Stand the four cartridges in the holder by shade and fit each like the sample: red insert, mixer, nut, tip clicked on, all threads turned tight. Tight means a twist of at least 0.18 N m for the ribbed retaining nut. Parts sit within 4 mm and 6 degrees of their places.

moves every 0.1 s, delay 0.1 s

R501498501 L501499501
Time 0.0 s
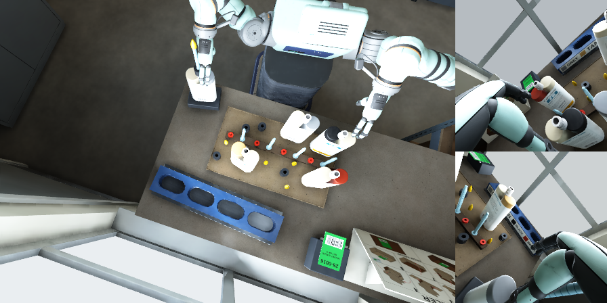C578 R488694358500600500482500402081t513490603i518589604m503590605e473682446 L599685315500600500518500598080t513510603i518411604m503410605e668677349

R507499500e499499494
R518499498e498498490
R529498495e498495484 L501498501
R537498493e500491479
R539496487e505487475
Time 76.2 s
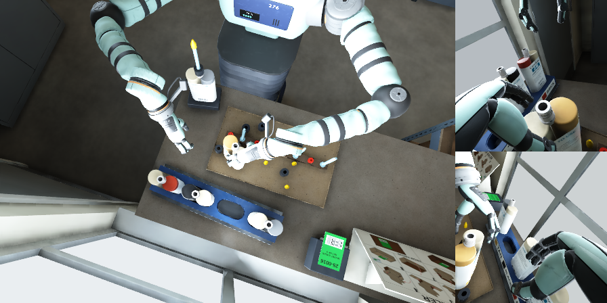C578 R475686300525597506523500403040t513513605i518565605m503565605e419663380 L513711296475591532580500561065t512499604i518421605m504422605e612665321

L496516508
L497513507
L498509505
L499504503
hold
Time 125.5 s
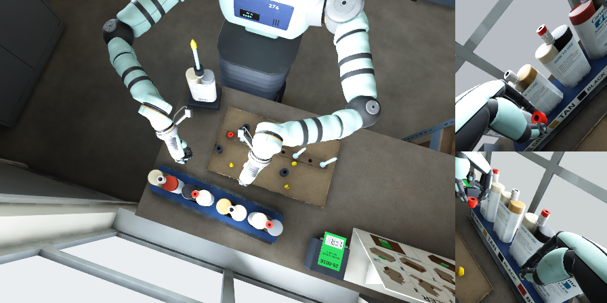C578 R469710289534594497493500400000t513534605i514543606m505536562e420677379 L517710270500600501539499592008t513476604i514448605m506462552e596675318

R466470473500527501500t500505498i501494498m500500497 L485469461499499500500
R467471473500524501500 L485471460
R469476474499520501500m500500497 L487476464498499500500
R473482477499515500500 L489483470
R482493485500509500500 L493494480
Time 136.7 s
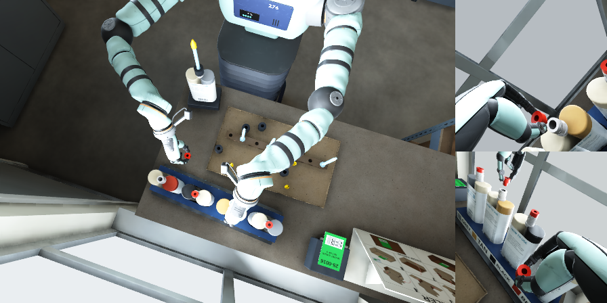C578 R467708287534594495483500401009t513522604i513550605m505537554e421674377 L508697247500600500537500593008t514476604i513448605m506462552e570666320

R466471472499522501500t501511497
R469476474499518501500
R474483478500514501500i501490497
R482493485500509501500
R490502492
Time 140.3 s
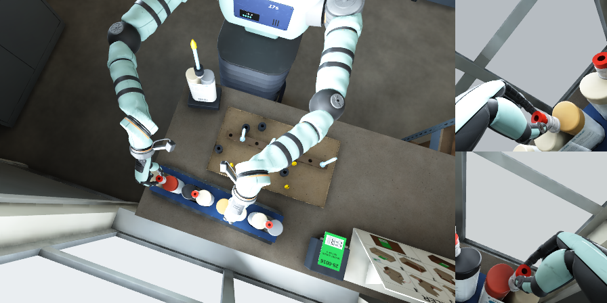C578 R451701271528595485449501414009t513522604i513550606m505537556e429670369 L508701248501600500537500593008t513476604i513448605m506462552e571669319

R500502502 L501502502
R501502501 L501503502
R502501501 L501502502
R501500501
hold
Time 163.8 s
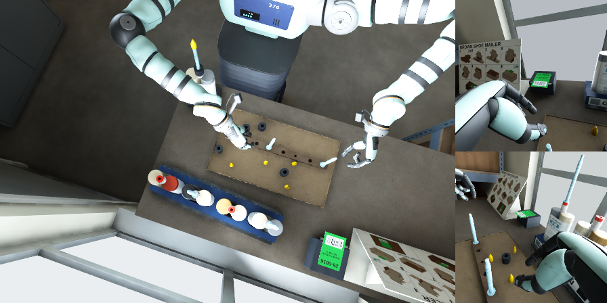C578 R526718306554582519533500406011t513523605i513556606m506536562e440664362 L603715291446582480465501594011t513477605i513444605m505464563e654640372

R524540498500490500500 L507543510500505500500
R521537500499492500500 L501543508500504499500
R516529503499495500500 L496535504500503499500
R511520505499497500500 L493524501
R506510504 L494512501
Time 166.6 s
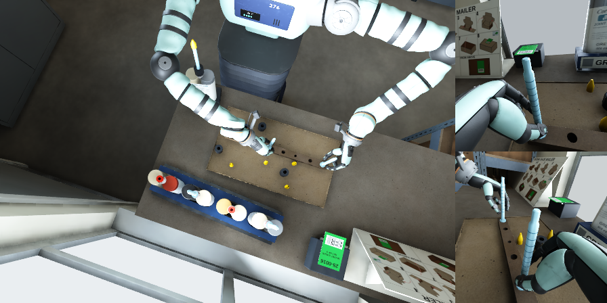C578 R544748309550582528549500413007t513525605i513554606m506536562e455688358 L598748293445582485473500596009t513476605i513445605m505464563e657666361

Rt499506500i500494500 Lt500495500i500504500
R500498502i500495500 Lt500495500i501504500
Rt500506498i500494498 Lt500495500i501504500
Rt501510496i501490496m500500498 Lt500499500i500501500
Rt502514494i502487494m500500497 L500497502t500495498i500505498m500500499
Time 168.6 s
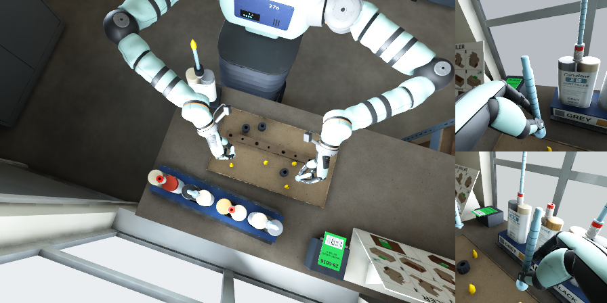C578 R505714294557582494490500400000t513531604i513549605m506538553e431657370 L563714275447582479463500593000t513469604i513450605m506462553e643668340

R457472487500523500500 L460472482499495500500
R457473487500523500500 L459473482499495500500
R456475487500523500500 L459474481500496500500
R455475486500522501500 L458473481500496500500
R456475486500521501500 L458474481499496500500
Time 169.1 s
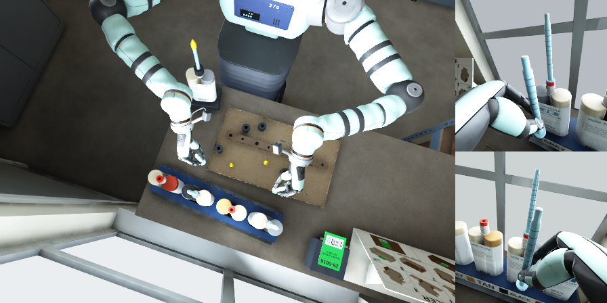C578 R480700285550581470448500414000t513531604i513549605m506538553e426648376 L540700263449582475455499589000t513469604i513450605m506462553e621668325

R456475486500519500500 L459475481499496500500
R456477486500517500500 L459477481499496501500
R459480486499515501500 L462481482499497501500
R464485488499512501500e505496497 L467486484499498500500
R475495492500507500500 L478495489
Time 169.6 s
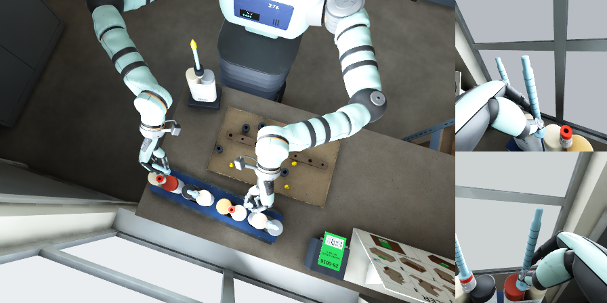C578 R454687275536582454421500438000t513531604i513549605m506538553e426643378 L516687251451582472449499586000t513469604i513450605m506462553e589663318

R486502496500504500500 L489502495
R495503499 L498504498499499501500
hold
L502499501
hold
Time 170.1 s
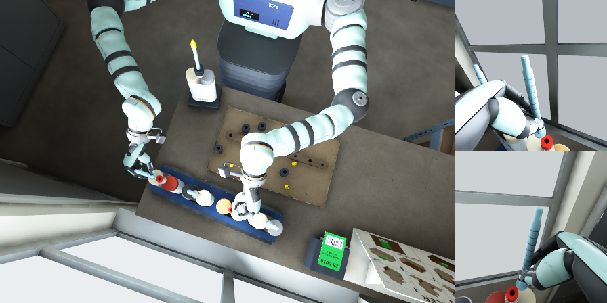C578 R448688273533582453418500443000t513531604i513549605m506538553e427644377 L511688248451582470447500585000t513469604i513450605m506462553e585664318

hold
hold
hold
R502498501 Lt503490496
hold
hold
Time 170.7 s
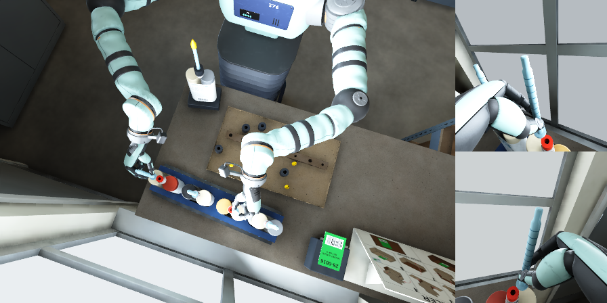C578 R448688273533582453418500443000t513531604i513549605m506538553e427644377 L511688248451582470447500585000t513469604i513450605m506462553e585664318

hold
R505500500499500501500 L497499503499500499500
R509501499499500502500 L494500504498500498500
R510501500500500503500 L494500504498500498500
R509500500 L496500504498500499500
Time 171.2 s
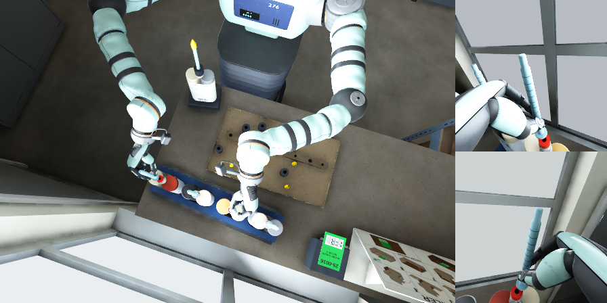C578 R451688272531582452418498443000t513531604i513549605m506538553e428644376 L509688249453582468447502585000t514469604i513450605m506462553e583664318

R506501500499500501500 L498502503
R502503501 L500503502
L501502501
hold
hold
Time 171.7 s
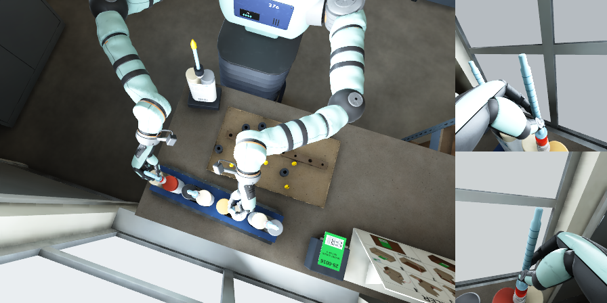C578 R452690272530582451418496443000t513531604i513549605m506538553e429645375 L508690249453582468447503585000t514469604i513450605m506462553e583665318

L501498502
hold
R501499502
R501500502 L502498501
R500502502 L502499501
R500503501 L501501501t501490497
L501502502
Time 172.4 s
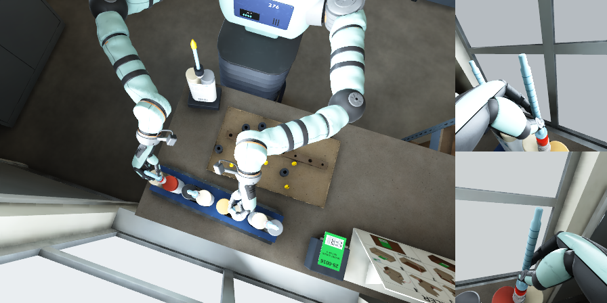C578 R452691272530582452418497443000t513531604i513549605m506538553e428645375 L508690249453582468447503585000t514469604i513450605m506462553e583665318

L501502502
L501501501
hold
hold
L500498502
hold
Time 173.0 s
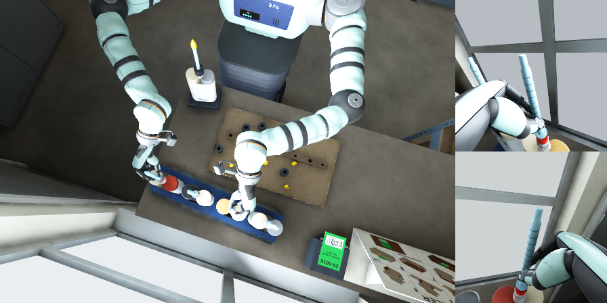C578 R452691272530582452418496443000t513531604i513549605m506538553e428645375 L509691249453582468447503585000t514469604i513450605m506462553e583666318

hold
hold
L502498502
hold
hold
hold
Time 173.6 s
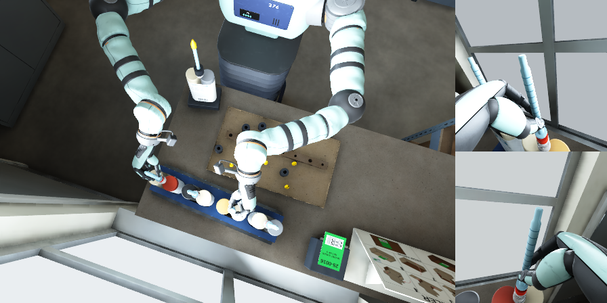C578 R452691272530582451418496443000t513531604i513549605m506538553e428645375 L509691249453582468447503585000t514469604i513450605m506462553e583666318

R501500502 L500500502
R501502502 L500502502
R501502501 L500502502
R501501501 L500501502e498498500
hold
L501498501500500500500
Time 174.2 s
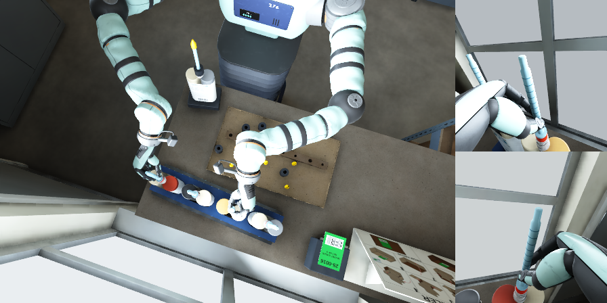C578 R452693272530582451418496443000t513531604i513549605m506538553e428646375 L508693250453582468447504585000t514469604i513450605m506462553e583666318

hold
hold
Rt501509497i502490496 Lt500493498i501508497
Rt500503499i500497499 Lt500498499i500503499
Rt500499500i500501500 L501498502500499500500t500501500i500499500
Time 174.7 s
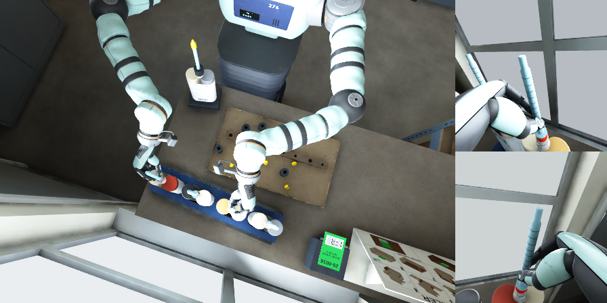C578 R452693272530582451418496443000t513530604i513549605m506538553e428646375 L508693250453582468447504585000t514469604i513450605m506462553e583666318

Rt500499500i500501500 Li500499500
Rt500498500i500502500 Lt500501500i500498500
R500497502t500498500 L502497502t500502500i500498500
R497488507t500495500i499505500m500500501 L507488505500501500500t500504500i500497500
R493479513m500500503 L512479508t500504500m500500502
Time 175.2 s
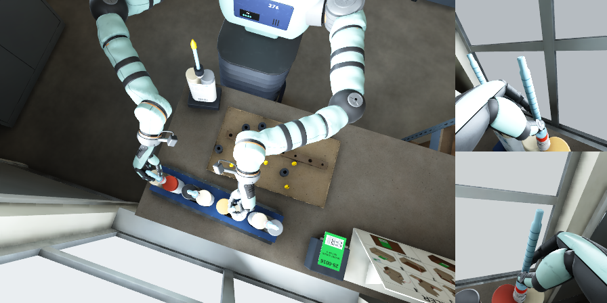C578 R452693272530582452418496443004t512528604i513551605m506538553e428646375 L508692250454582467447503585004t513471604i513448605m506462553e583665318

R492475515i500503500m500499504 L514475510t500504500m500501505
R493477514m499499506 L514476510m500500505
R496485509 L509485506t500502500i500499500
Rm500501503 Lm500499503
Rm500500502 Lm500500502
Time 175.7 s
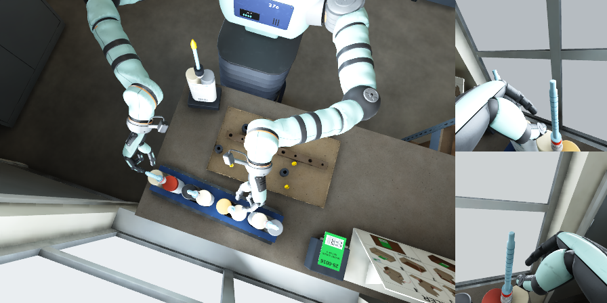C578 R448682278530582451418496443010t512524604i513556606m505536559e424641381 L514682254453582468448504585010t513476604i513445605m506463558e590661318

Rm500500502
Lm499500502
Rm500500501
R501497503m500500501
L501498502m500500501
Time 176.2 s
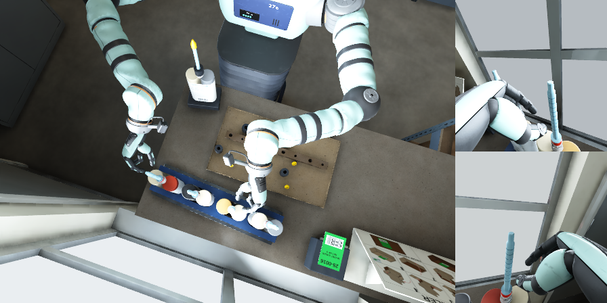C578 R448683278530582451418496443010t512524604i513556606m505537562e424641382 L514682253453582468447503585010t513477604i513444605m505463561e590661318

hold
Lm500501501
hold
L501498501
hold
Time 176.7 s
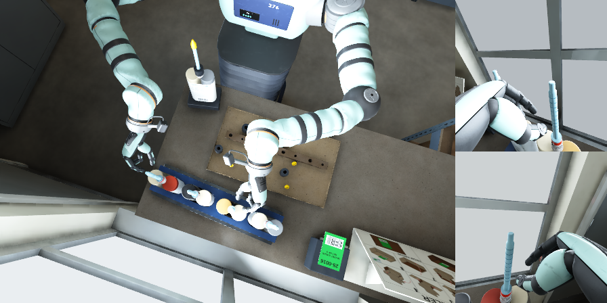C578 R448682278530582452418496443010t512524604i513556606m505536562e424641382 L514682253453582468447503585010t513477604i513444605m505463562e590661318

Rt500499500i500501500
Rt500493501i500508501m500501506
Rt500482502i500519502m499506523
Rt500473500i503526500m498527539
Rt501474498i503524497m498545534
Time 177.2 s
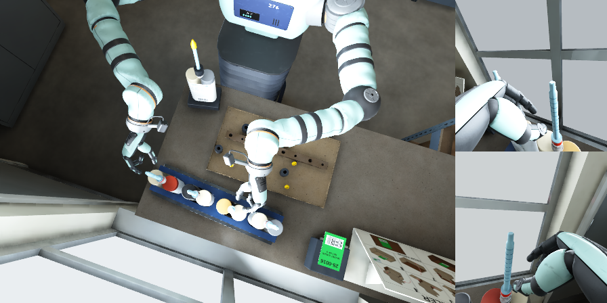C578 R448682278530582451418496443039t512507606i514575608m504543587e424641382 L514682253453582468447503585010t513477604i513444605m505464562e590661318

Rt501482497m499541518
Ri503507498m500529504
Rm500514500
hold
hold
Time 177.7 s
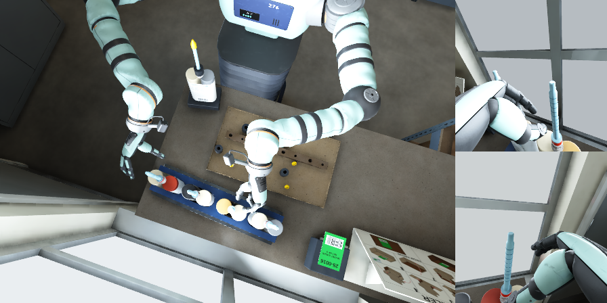C578 R448682278530582451418496443081t513489603i518589604m503589605e424641382 L514682253453582468447503585010t513477604i513444605m505464562e590661318

Li499499501
Lt500506502i500492502m500499507
Lt499518502i500481502m499495523
Lt500527500i503474499m498473538
Lt500527498i505476497m498455534
Lm499458518
Lm501471504
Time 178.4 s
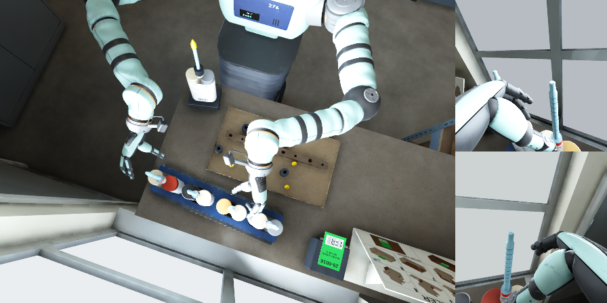C578 R448682278530582451418496443081t513489603i518589604m503589605e424641382 L514682253453582468447503585060t513502605i515417606m502440601e590661318

Lm501486500
hold
hold
hold
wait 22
R498498513500497500500t500509501i500496501m500496500e494496510 L504504509500502500500t500490502i500504501m500504500
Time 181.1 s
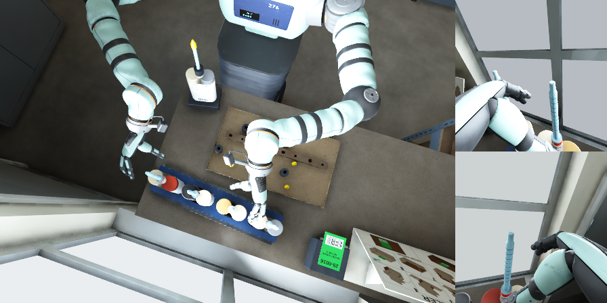C578 R448682278530582451418496443081t513489603i518589604m503589605e424641382 L514682253453582468447503585080t513510603i518411604m503411605e590661318

R496499525500494499500t500514501i500490501m500490500e485498521 L509511516500504500500t500485502i500510501m500510500
R500499537500489498500t499515501i500488501m500488500e478500532 L512516524500508500500t500484501i500513501m500511500
R507503545500485497500t499512500i500488500m500488500 L515521529500511500500t500489500i500512500m500511500
R518509544500481496500t500511500i500489500m500488500 L516523533501514500500t500490500i500511500m500512500
R528518537500478496500t500506500i500490500m500489500 L518527534501516500500t500494500i500510500m500512500
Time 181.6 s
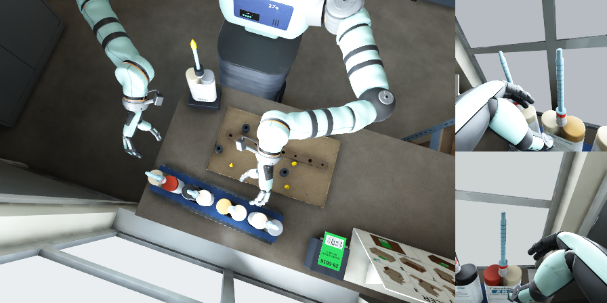C578 R451685298544580459433499426052t513508605i518572606m503573605e413641399 L521693267449582476462504593051t513491605i518428606m504426606e606666320

R533528525500475495500t500505500i500496500m500495500 L518528533501518500500t500493500i500500499m500500499
R534535514500474495500t500501500i500500499m500500499 L518528533502519500500t500490499i500502500m500499500
R529536506500476495500t500506499i500498499m500499499 L517528533502520500500t500501500i500501500m500501500e538509516
R522534503500479495500t500501500i500498500m500497500 L517528534501521500500t500499500i500506500m500505500
R516529501499482496500t500502500i500497500m500498500 L517527535501522500500t500504500i500502500m500505500
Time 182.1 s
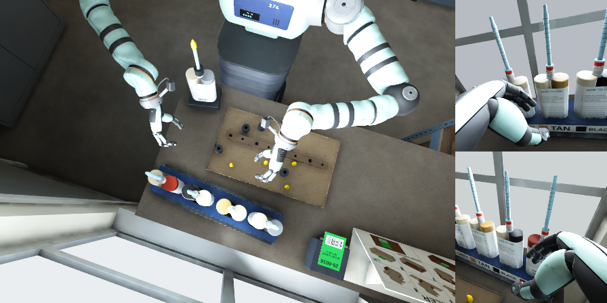C578 R466703306563576483471503404040t513515604i518566605m503567605e410651398 L530709285444583496497502600039t513485605i518434605m504431605e627673328

R513525500499485497500t500498500i500499500 L517527535501522500500
R511523499499487498500 L516528534501522500500
R511524498500487498500 L515529534501522500500
R512528497500485497500 L515529534501521500500
R513533496499483496500 L514529534501520500500
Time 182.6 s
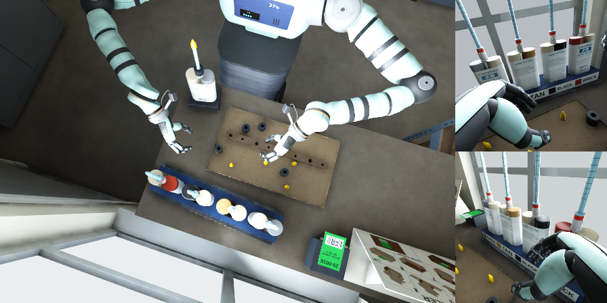C578 R473717305569572501498503400040t513513604i518565605m503566605e411667392 L538725305447583519536501593040t512487604i518435605m504434605e640675338

R515540496498480496500 L513530534501518500500
R517545495499479496500m500499500 L512529533501517501500
R519546496499481496500e528549478 L511528531501514500500
R520543498499484497500e530539480 L508527528501511500500
R519533501499489499500e526532487 L502523522501508500500
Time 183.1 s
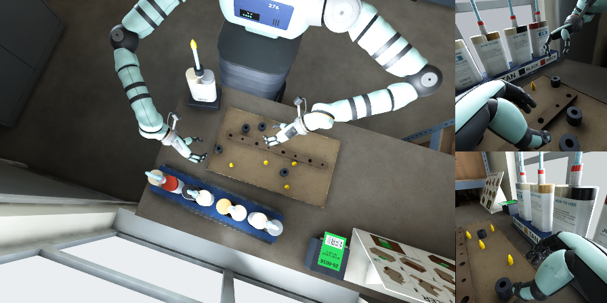C578 R482741303570567525534501406040t513513604i518565605m503565605e423696382 L544741322455582535561500579040t512487604i518435605m504434605e645678343

R515522503499494500500e519524494 L498516515500505500500
R508511503 L498508509
hold
L499499502
hold
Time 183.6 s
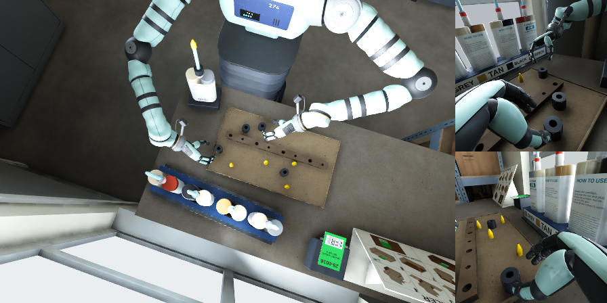C578 R487748304568567529539500408040t513513604i518565605m503565605e428702380 L544746326456582537565500576040t512487604i518435605m504434605e644682343

R500498501
hold
L499499500
hold
hold
L500499501
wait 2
R506504503500499499500 L496506505
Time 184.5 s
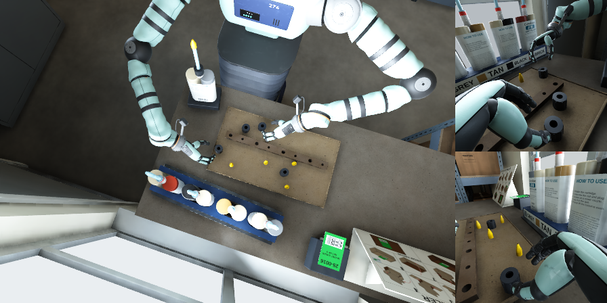C578 R487748304568567529538500408040t513513604i518565605m503565605e427702380 L543746326456582537564500576040t512487604i518435605m504434605e644682343

R511510505 L492513509
R513512506 L491515510
R513511507 L492514509
R511509506 L493511507
R508506504 L495507505500500500500
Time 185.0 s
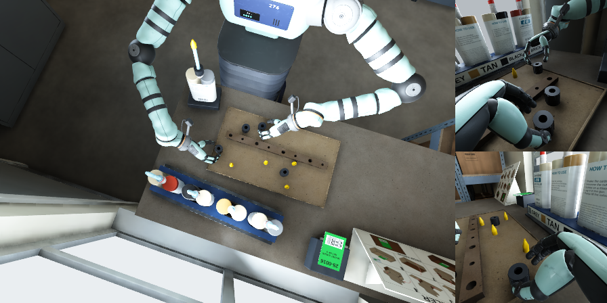C578 R493754306569567529539500408040t513513604i518565605m503565605e430706381 L540754330456582537564500576040t512487604i518435605m504434605e642693343

R504503503 L497504504
hold
hold
L500498501
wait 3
R499499500
